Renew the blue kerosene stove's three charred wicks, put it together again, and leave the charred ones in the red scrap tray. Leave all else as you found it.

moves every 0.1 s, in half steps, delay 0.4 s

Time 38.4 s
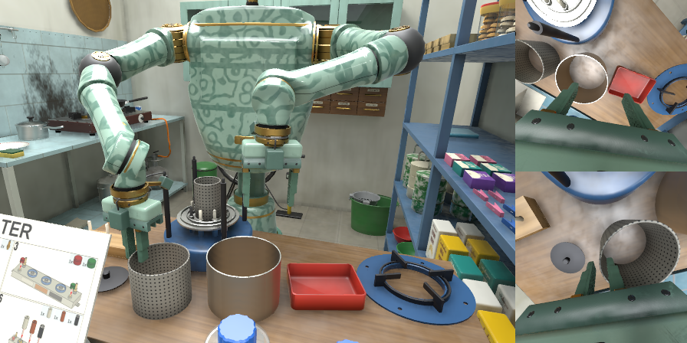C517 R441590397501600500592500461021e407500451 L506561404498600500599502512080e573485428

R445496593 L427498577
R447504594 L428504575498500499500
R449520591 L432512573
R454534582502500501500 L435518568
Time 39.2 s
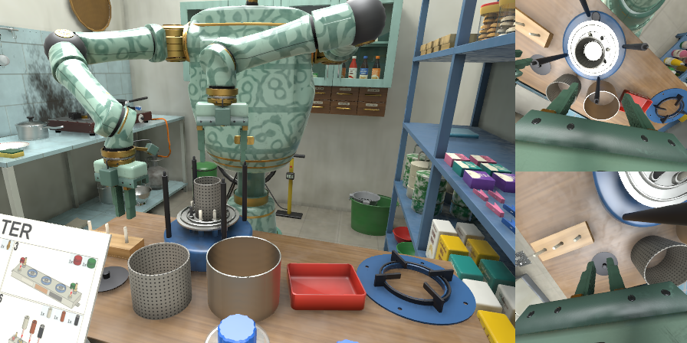C517 R425580423500600499592499461021e380488467 L479549432501600499599500513080e549473426

L502500501501500498500
hold
hold
L500520500501502503500
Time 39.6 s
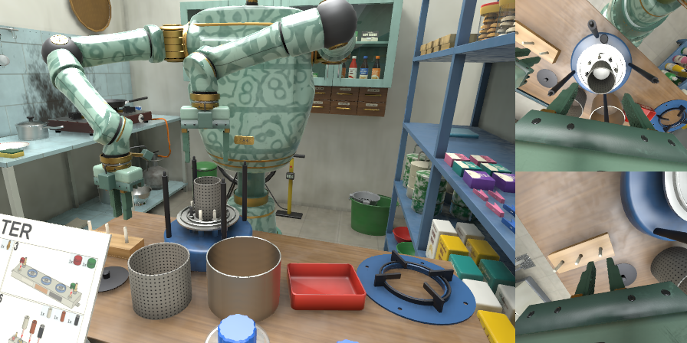C517 R419586434500600500592500461021e374490474 L470552441501600499599499513080e538475427

L500544500
L501552498
L500552500
L499544502
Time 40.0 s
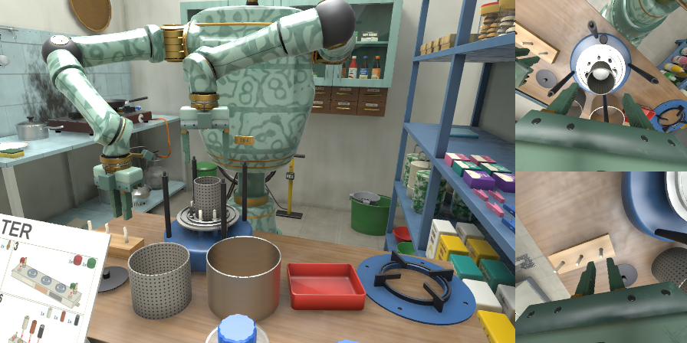C517 R418586434500600500592500461021e374491474 L470553442502600499599499513080e537475428

L500534500
L503526499
L502520501
L500512500
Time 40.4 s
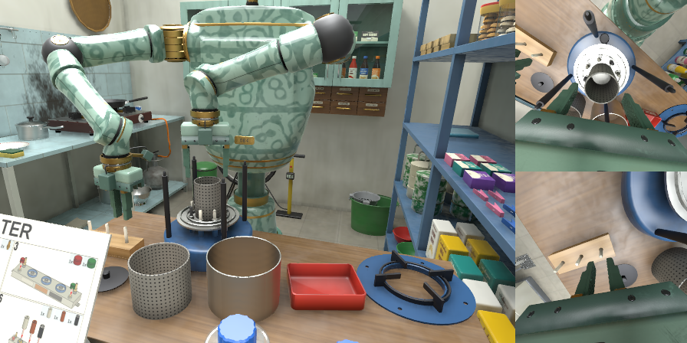C517 R418586434500600500592500461021e374490474 L470563441500600500599500512080e537483428

hold
hold
hold
hold
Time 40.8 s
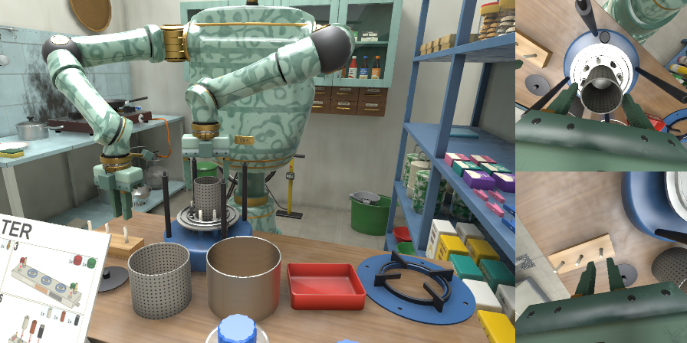C517 R418586434500600500592500461021e374490474 L470569441500600499599500512080e536487428

L502498501500500500475
hold
hold
hold
hold
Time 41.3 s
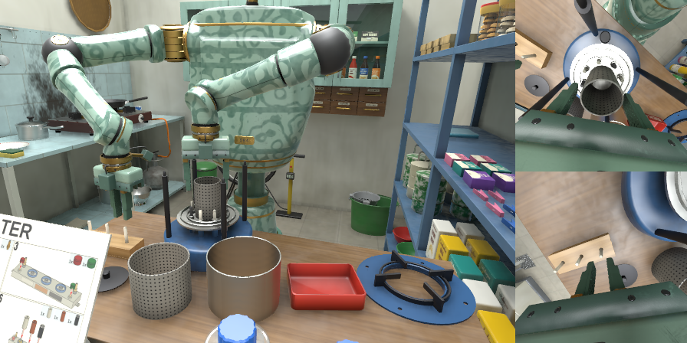C517 R418586434500600500592500461021e374490474 L470570441500600499599500512080e536488428

hold
L500482500
L500464500
L507448500
L518440497
L547454489
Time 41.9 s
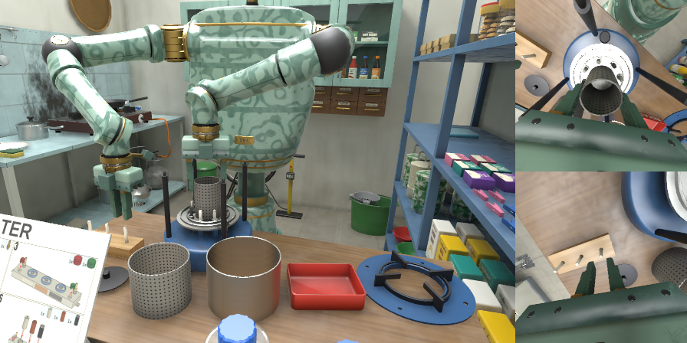C517 R418586434500600500592500461021e374491474 L470570441500600499599500512066e536488428

L577474482e580482488
L596490477
L602502476
L601522477
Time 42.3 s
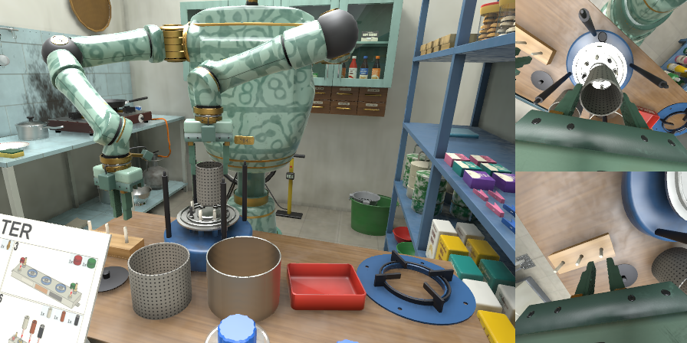C517 R418586434500600500592500461021e374490474 L473559440500600499599500512066e539480427

L595540479
L585558480
L577570482500498500500
L558582486
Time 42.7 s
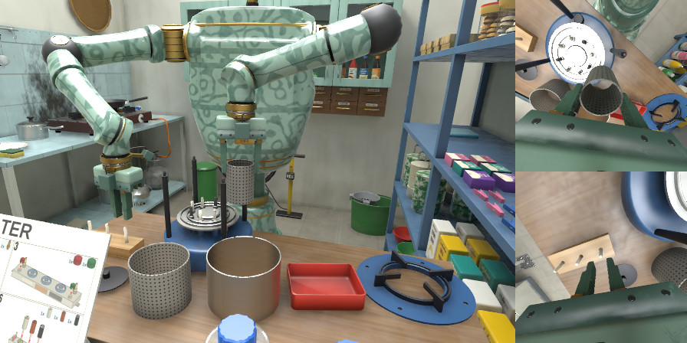C517 R419586434500600500592500461021e374491474 L494558435500600499599500512066e559477426

L539588491
L525580494
L514562497
L507534500
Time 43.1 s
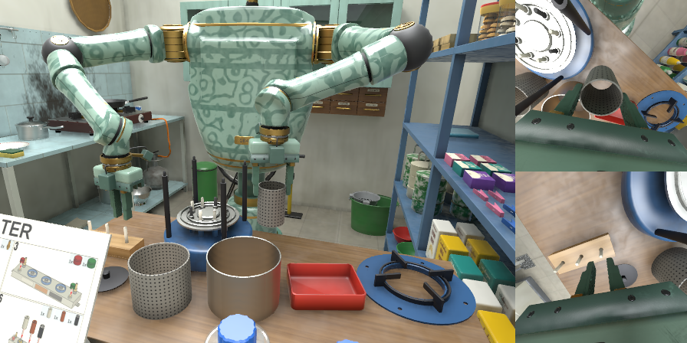C517 R419586434500600500592500461021e374491474 L512572431500600500599500512066e577485429

hold
hold
hold
hold
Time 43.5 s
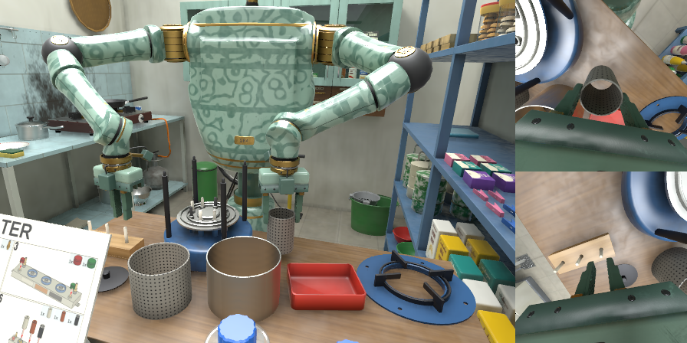C517 R418586434500600500592500461021e374491474 L517588430500600500599500512066e581496432

L500500500
R501510503 L500506500
R501530503498500499500 L500518500502500501500
R501542503 L500526500
R502540501 L499524502
R500532500 L499520502
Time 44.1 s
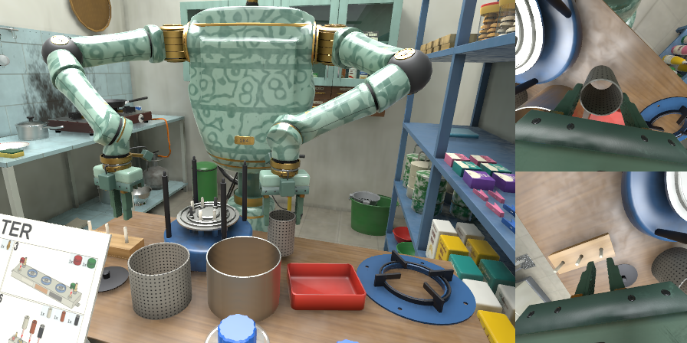C517 R418586434500600500592500461021e374491474 L517588430500600500599500512066e581497432

R500526500 L499516502
R499518502 L500510500
hold
hold
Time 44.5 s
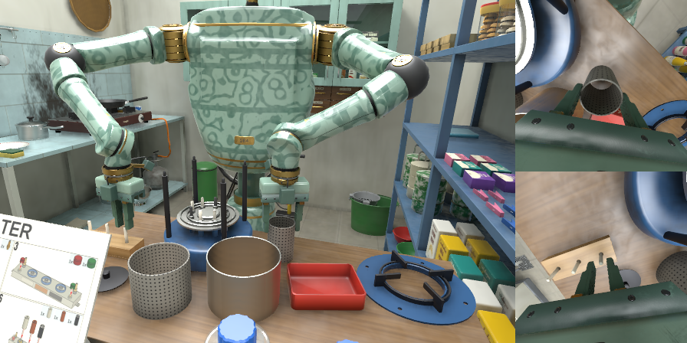C517 R419594434500600499592500461021e376495473 L517593430500600501599500512066e580500432

hold
R502498501500500500479 L502502501500500500511
hold
R500500500
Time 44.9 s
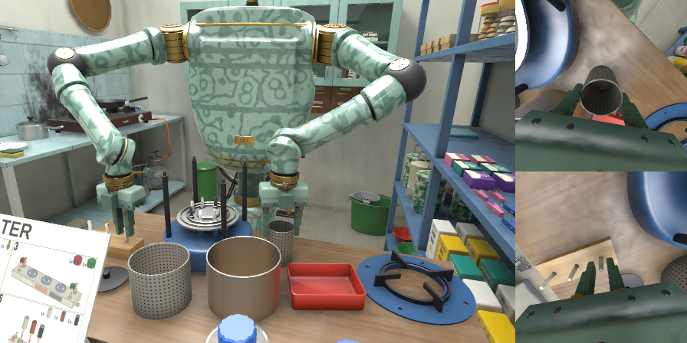C517 R419598434500600499592499461021e377498473 L517595430500600501599500512066e579502433

hold
L499498502
hold
hold
